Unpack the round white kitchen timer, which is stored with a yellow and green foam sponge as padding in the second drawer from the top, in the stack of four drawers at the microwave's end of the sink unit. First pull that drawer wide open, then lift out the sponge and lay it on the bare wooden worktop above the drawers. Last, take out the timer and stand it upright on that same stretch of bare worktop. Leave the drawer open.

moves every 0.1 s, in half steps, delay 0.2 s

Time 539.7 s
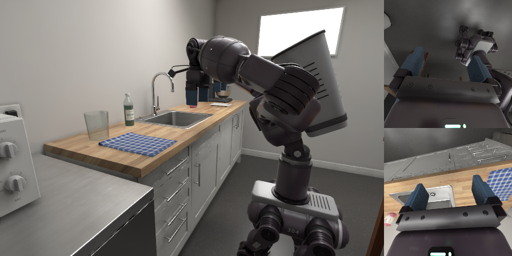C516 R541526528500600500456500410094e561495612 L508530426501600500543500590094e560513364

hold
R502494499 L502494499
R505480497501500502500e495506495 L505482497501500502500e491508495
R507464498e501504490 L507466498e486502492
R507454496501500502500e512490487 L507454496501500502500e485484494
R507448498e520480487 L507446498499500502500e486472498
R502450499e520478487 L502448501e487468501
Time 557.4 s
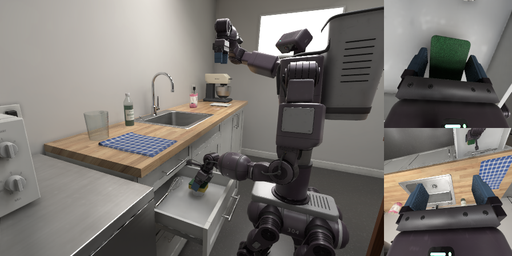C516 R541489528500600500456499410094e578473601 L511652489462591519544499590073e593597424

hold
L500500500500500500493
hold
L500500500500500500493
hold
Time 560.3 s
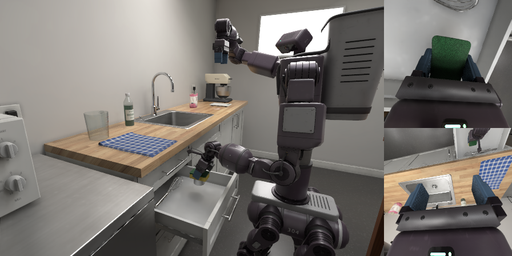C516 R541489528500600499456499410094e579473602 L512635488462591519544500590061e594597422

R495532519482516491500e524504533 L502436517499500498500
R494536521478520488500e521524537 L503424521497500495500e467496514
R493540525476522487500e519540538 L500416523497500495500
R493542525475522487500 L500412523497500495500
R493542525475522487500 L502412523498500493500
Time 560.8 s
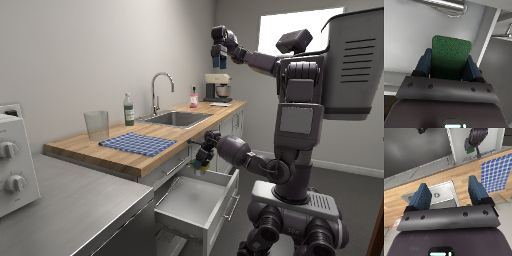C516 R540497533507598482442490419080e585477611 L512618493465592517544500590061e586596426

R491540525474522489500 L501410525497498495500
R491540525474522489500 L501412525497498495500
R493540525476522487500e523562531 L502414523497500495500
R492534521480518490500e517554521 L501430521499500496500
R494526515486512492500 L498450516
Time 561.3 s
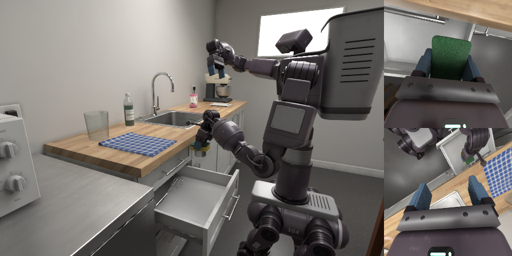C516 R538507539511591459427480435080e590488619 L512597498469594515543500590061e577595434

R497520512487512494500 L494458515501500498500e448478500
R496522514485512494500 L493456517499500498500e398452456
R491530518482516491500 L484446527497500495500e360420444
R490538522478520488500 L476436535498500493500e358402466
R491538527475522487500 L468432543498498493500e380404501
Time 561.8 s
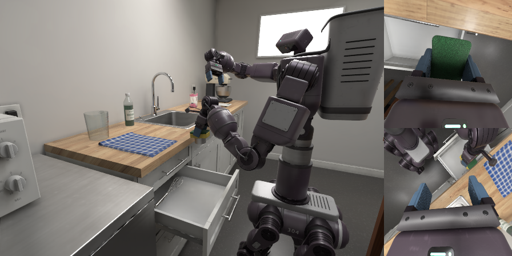C516 R536515544512581442416477451080e596502626 L512581504472595513544500590062e552583433

R493538527475522487500 L462436550498498493500e401410523
R489540526475522487500 L457440553498500493500e411406530
R487540524475522487500 L455442552498500493500e421402531
R487538519474522489500 L457444551498500493500e433404532
R484538514476524489500 L460448549498500493500e446410533
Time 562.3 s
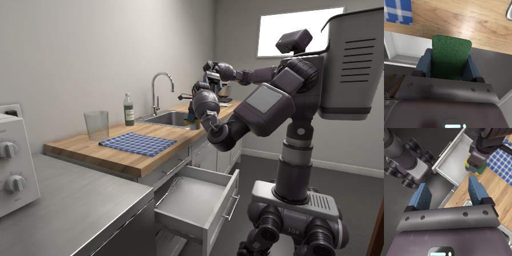C516 R533525550507566425406479472080e603513630 L503566515478597510544500590061e529563436

R478540504476524487500 L466456541500500494500e459424530
R472540495475522487500 L473462532499500496500e470438525
R469538485475522487500 L482474522e479456517
R464538480474522489500 L488482513e487470509
R463538476474522489500 L495494505e495486503
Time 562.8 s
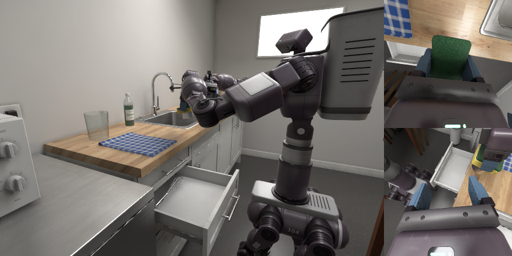C516 R526537553495544410401488500080e608529629 L493552528484598508544500590061e515538445

R463538476476522487500
R463538477476522487500
R463538477474524489500
R461540477475524487500 L500498500
R463538477475522487500
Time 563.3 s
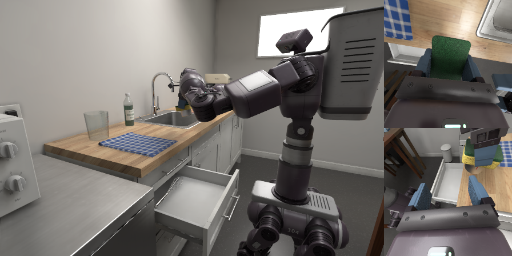C516 R517546547481525405402500519080e607540623 L492551529484598508544500590061e514537446

R464536480476522489500 L500498500501500498500
R465536482478522490500
R471530486482518491500
R476522487486514492500
R484514491489510495500
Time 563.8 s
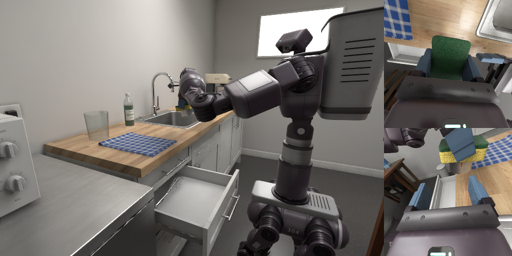C516 R507557542463506407409518537080e607555614 L492551529485598508544500590061e514537446

R491508495
R497506497498502499500
hold
hold
R500498500500500500497
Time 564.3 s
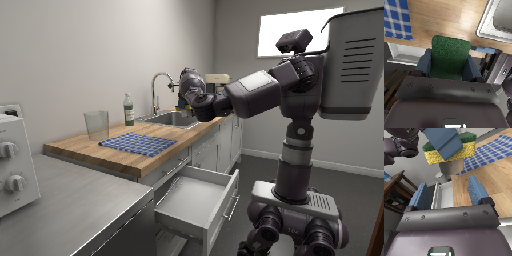C516 R503561539456500410413525542080e607560609 L492551529485598508544500590061e514537446

R493500494
R485500488
R474500474
R466498464
R468498458
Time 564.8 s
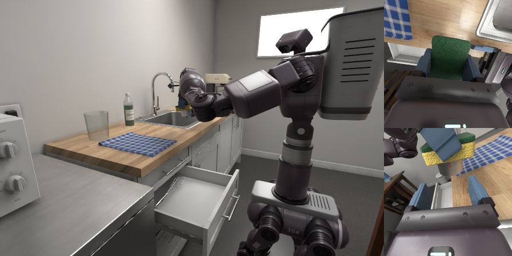C516 R501561538456500410413525542080e605560607 L492551529485598508544500590061e514537446

R474500458
R478500459
R481500464
R486502474
R492500483
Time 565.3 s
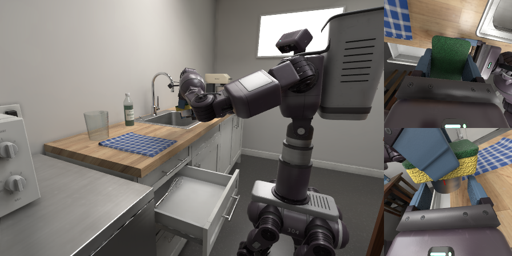C516 R494560527457500410413525542077e596559599 L492551529485598508544500590061e514537446

R496498493
hold
hold
R502500501500500500460
R502500501500500500460
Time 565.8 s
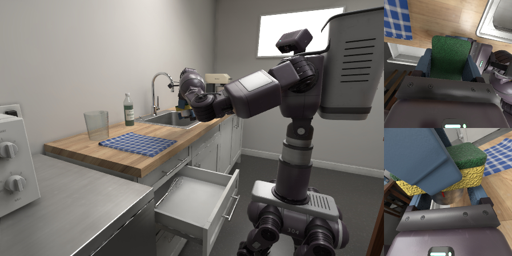C516 R491560523456500410413525542077e594559596 L492551529485598508544500590061e514537446

R500500500500500500460
hold
R500500500498500499460
R499500502498500499490
R499500502500500500490
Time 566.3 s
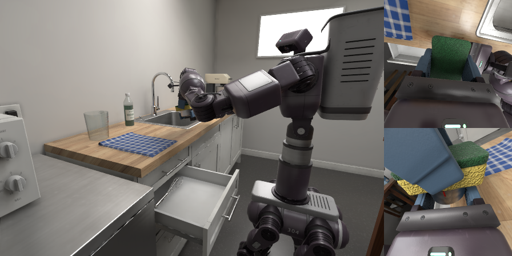C516 R492560523456500410413525542061e594559596 L492551529484598508544500590062e514537446

R499500502500500500490 L502498501500500500500
hold
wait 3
L501500498500500500511
hold
hold
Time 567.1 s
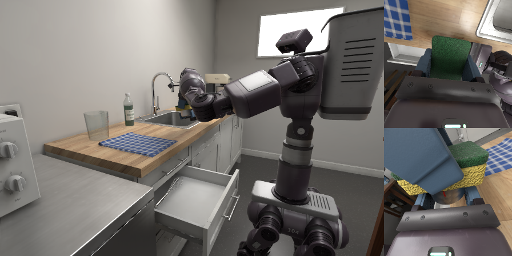C516 R492560523457500410413525542061e594559596 L492551529484598508544500590061e514537446

R500498500
L502492501e494488498
L504478499e487470494
L507456498500502500493e482448489
R500498500 L507436496500504500500e479426486
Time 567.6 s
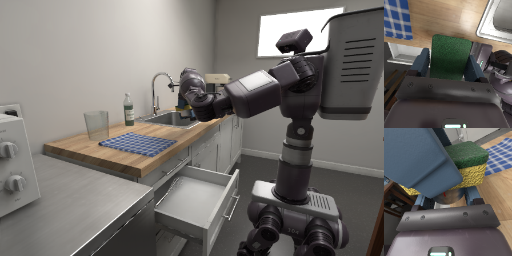C516 R492561523456500410413526542061e594559596 L492551529484598508544500590072e514536446

R500498500499500498500 L507436496498512499500e481422487
R500500500498500493500 L505460497496520501500e485436488
R501500498493500486500 L500482500496528501493e489446487
R502496499489500478500 L498492501495534503500e492444485
R504494499486500474500 L496494501495536503493e495452488
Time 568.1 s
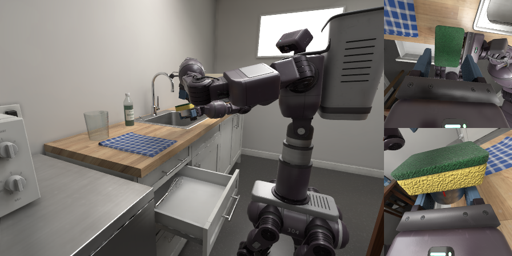C516 R492560523457500410414528542061e594559596 L494538528484598507552502586065e509519442

R504496499485500471500 L498498501493536502500
R502496499486500469500 L496500501493536502493
R502494499484500467500 L495500503495536503500
R503494497484500467500 L498498501495536503500
R502494499486500469500 L498500501493536502500
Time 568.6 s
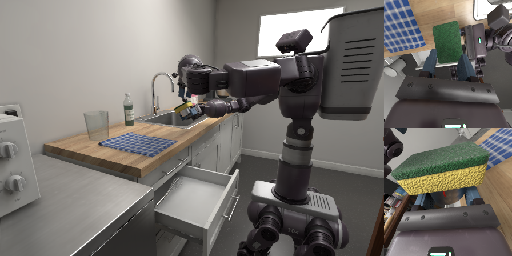C516 R492560523456500410426557536061e593556599 L493537529484598508579508561044e508509440

R502496499486500469500 L496500501493536502500
R504498499486500469500 L496500501493534502500
R505494497485500471500 L498498501493534502497
R505494497486500469500 L498498501493536502500
R502496499484500469500 L497500503495536503500
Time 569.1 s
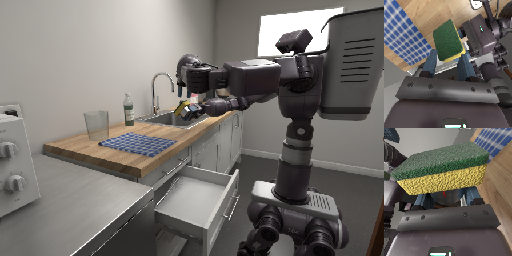C516 R493559523456500410445579527061e593553601 L492537529484598508593512534044e508508440

R502496501484500469500 L495500503495536503500
R502496499486500469500 L496500501493536502500
R502494499487500472500 L498498501493536502500
R503496497488500476500 L498500501495536503500
R502498499492500483500 L496502501495536503500
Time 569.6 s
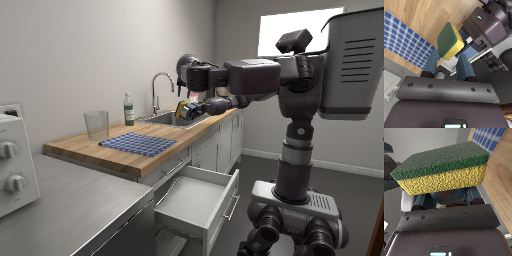C516 R494557522456500410473595513061e592550604 L491537530485599507599516496041e508507441

R502498501496500491500 L496506499493534502500
L498508501493534502500
L499508502495528503500
L500506500497518503500
L500504500498510501500
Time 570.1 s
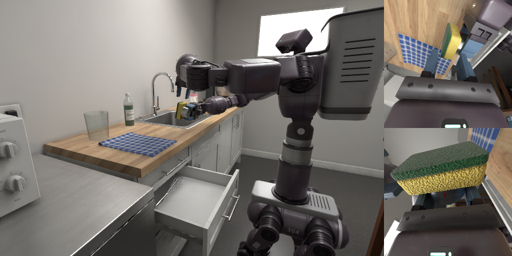C516 R494557522456500410484598508061e592549604 L490538530485599508592517466041e508506441

R500500500
hold
hold
hold
L500510500500500500497
L498522499
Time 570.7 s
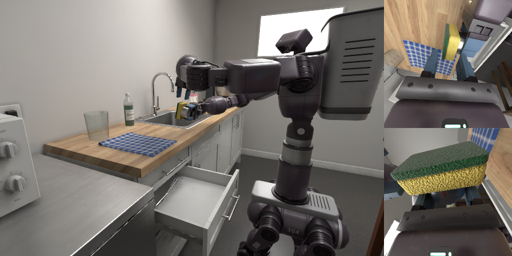C516 R494557522456500410484598508061e592549604 L490539530484598507589517457041e508506441

L496534499
L496538501e501512496
L498534501
L498522501
hold
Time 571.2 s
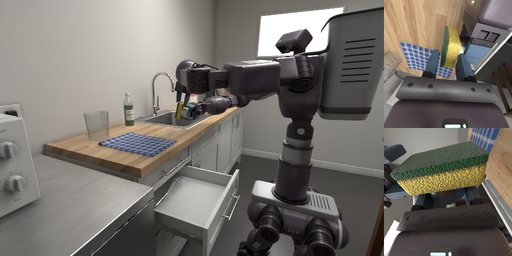C516 R494557522456500410484598508061e592549604 L490546530484599507589517457038e508509441

L500502500
L500500500500500500493
hold
L500500500500500500493
hold
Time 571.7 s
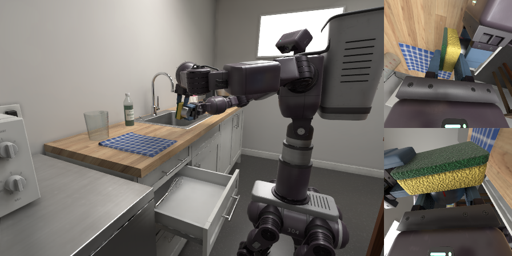C516 R494557522456500410484598508061e592549604 L489548530485599507589517457032e508510441

R503500497499498502500 L498498499502500501493
hold
L498500501500500500496
hold
L500498500
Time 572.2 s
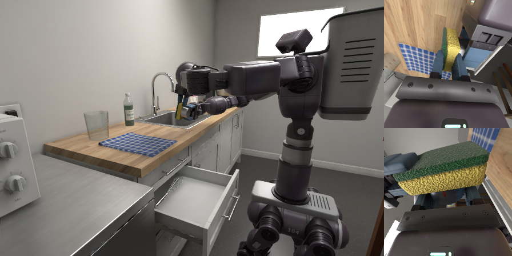C516 R494557522456500410484598508061e592549604 L489548530485599508589517457019e508510441

L501494498
L502488501
L502482501
L504476499
L503478497
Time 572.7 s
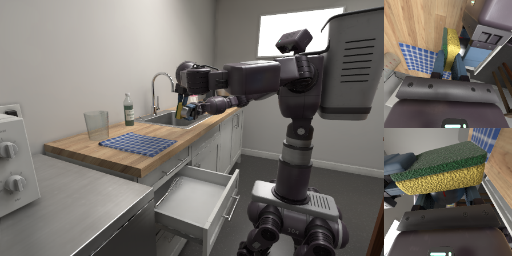C516 R494557522456500410484598508061e592549604 L490546530485599507589517457019e508509441

L502484499
hold
R499500502
L500498500
hold
L500498500500500500519
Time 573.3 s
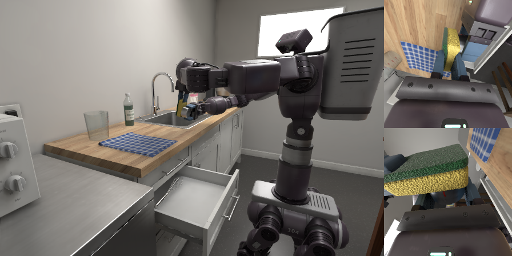C516 R494557522456500410484598508061e592549604 L490543530485599507589517457019e508508440

L500500500
hold
hold
hold
L498510499
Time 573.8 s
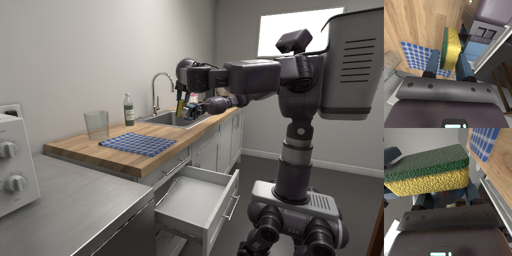C516 R494557522456500410484598508061e592549604 L490543530485599508589517457038e508508440

L498520501
L498524501
L498520501
L498512501
hold
hold
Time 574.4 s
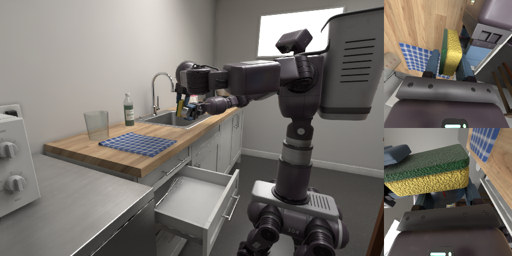C516 R494557522456500410484598508061e592549604 L490548530485599507589517457038e508510441

L500500500499500502493
hold
hold
hold
L500498500502500501493
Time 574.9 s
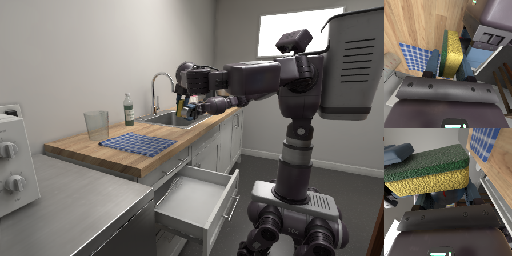C516 R494557522456500410484598508061e592549604 L489548530484598507589517457032e508510441

hold
L500500500500500500493
hold
L498498499500500500493
L498498499
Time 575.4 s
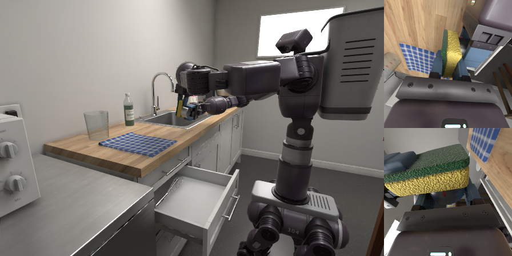C516 R494557522456500410484598508061e592549604 L490548530484598508589517457022e508510441

L498498501500500500493
hold
hold
hold
R503500497502500507500 L501496498501500502494
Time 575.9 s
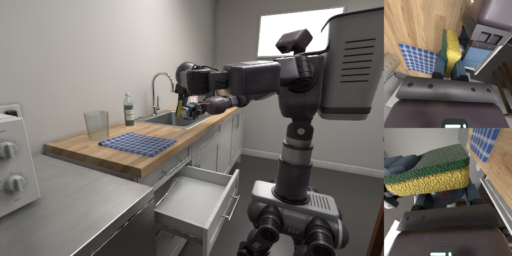C516 R494557522456500410484599507061e592549604 L490548530485599507589517457016e508510441

R502502499507500514500 L502494499
R502504499511500522500 L505490497
R500504500514500526500 L507486496
R500504500513500528500 L509486496500500500494
R501506498513500528500 L509484496500500500504
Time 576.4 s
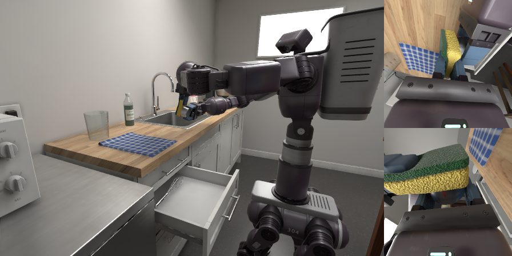C516 R494557522456500410473596513061e592550604 L491547530484598508588517457015e508510440

R500506500513500522500e501502496 L507486496500500500504
R500506500508500515500 L505488497
R500506500504500507500
hold
L500494500
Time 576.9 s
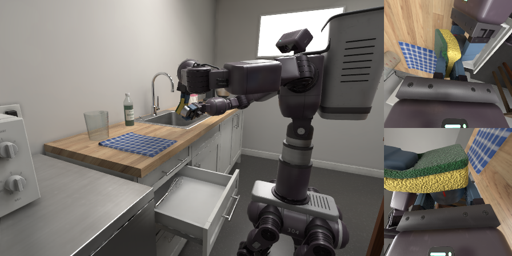C516 R494557522456499410455587521061e593552602 L493545529484598508588517457013e508509439

hold
hold
hold
hold
R500500500500500500500
hold
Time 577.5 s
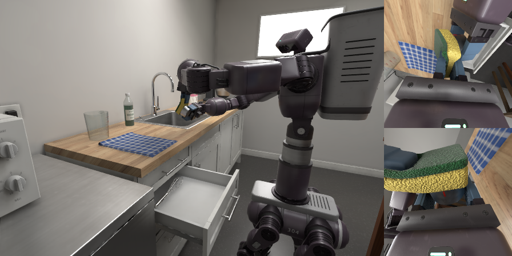C516 R494558522456499410455586522061e593552602 L493544529484598508588517457013e508509439

hold
hold
R500504500500500500510
R502504501500500500508
hold
hold
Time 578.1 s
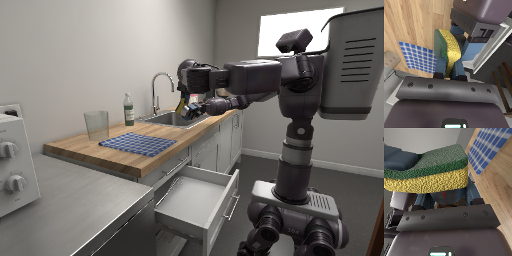C516 R494557522456499410454586521061e593552602 L493544529484598508588518457013e508509439

hold
R496502501
R494502500502500499500
R489498501
R483494502
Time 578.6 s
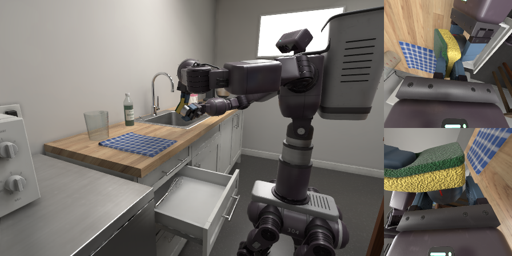C516 R493558522456500410455587522069e592552602 L493544529484598508588518457013e508509439

R484492500
R485494500
R492496500
hold
hold
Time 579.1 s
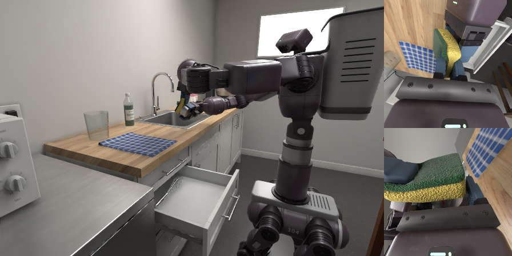C516 R490556522456500410455586522069e590550600 L493544529484598508588518457013e508509439

R500502500500500500460
R500502500500500500460
R500500500500500500460
R500500500
R499502502500500500490
R500502500500500500490
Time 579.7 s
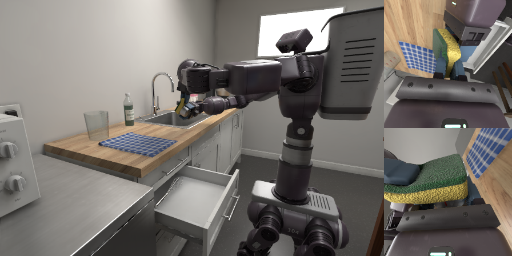C516 R490556522456500410454586522062e589550600 L493544529484598508588518457013e508509439

R500502500501500498490
hold
hold
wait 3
L495496503498500493490
L490494506495500488500
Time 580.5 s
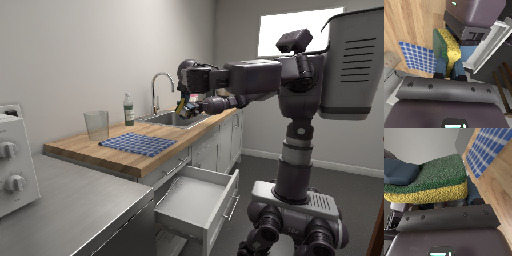C516 R490556522456500410455586522061e589550600 L493544529484598508588518457013e508509439

L486494507493498486500
L486492507493498486500
L491492504496500491495
hold
hold
